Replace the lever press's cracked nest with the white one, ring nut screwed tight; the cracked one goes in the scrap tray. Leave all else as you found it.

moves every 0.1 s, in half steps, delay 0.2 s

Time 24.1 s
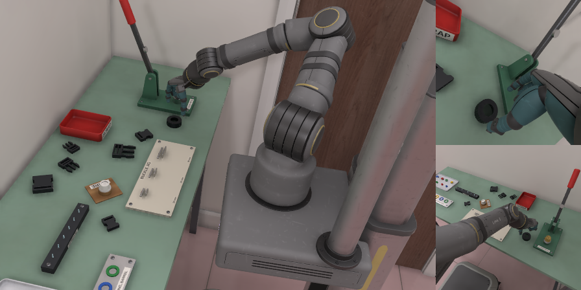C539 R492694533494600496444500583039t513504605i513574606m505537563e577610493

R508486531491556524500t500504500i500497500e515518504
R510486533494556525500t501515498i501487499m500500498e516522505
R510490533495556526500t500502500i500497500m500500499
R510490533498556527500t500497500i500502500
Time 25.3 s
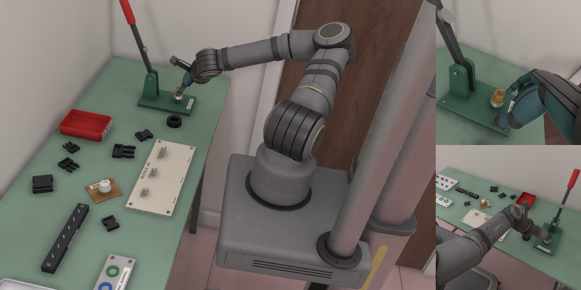C539 R495689549454587516533500594030t513510604i513569605m505537562e580621497

R502502513507524510500
R500500507504512505500
hold
R498500501
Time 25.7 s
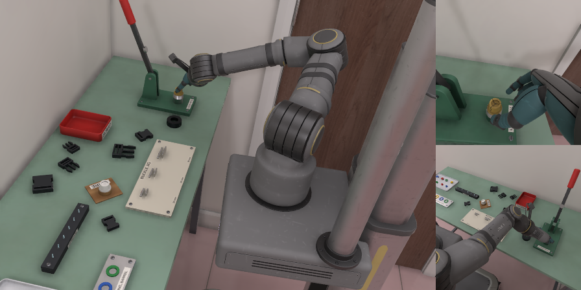C539 R496690553451582529551500586030t513510604i513569605m505537562e578625499

hold
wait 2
R492504503t500504500i500497500
R486512508
R482520509t500509499i500492499m500500498
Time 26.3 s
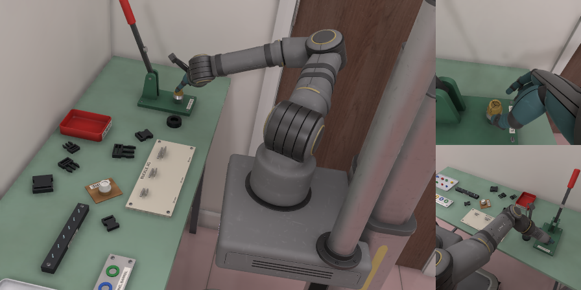C539 R496690553451582530552500585030t513510604i513569605m505537562e578625499

R484526509t500504500i500496500m499500500
R486526505t500504500i500496500
R491522504t500503501i500496501m500500501
R494514502t500501500i500498500
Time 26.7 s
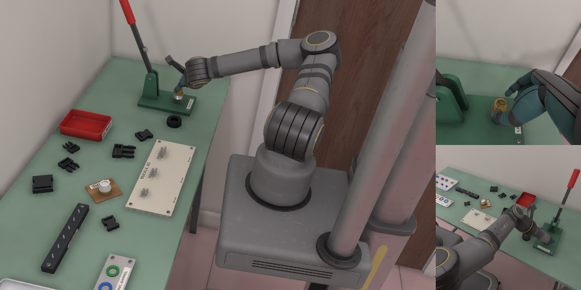C539 R494693555451582530552500585020t513517604i513562605m505537562e576626500

Rt501507499i501492499m500500499
Rt500501500i500497500m500500501
Rt500506499i500494499m500500499
Rt499499500i499500500m500500501
